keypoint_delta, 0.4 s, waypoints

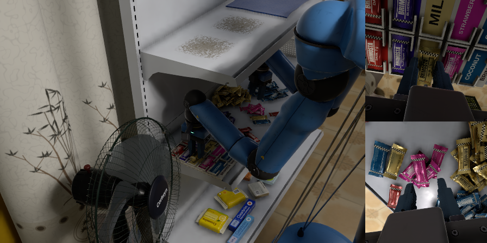R 270 872 1429, -7 99 8, -59 -11 80, 36. L 7 915 1108, 0 100 0, 82 0 -57, 26. Base. Camera 1669, -3 57 82, 100 5 0

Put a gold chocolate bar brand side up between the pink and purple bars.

R500500500500500499500500499 L500509499491500508507499497 B500500500
